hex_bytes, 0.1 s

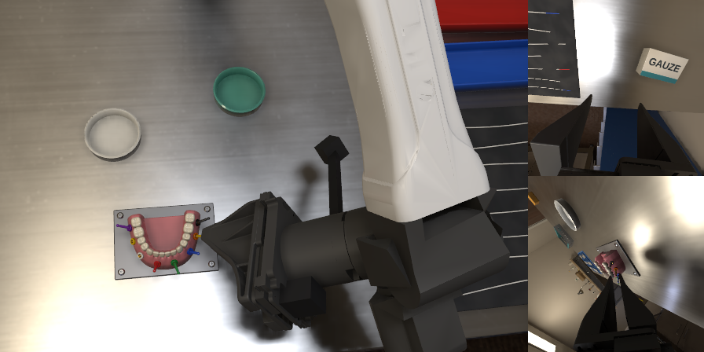R 9 523 138, -81 58 -8, 58 76 -31, 12. L 581 449 174, 2 100 2, 100 -2 0, 75. Camera 564, 10 93 36, 99 -11 0

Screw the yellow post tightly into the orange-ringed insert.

7FE8027F17AB8285B4D55800800800800800800000
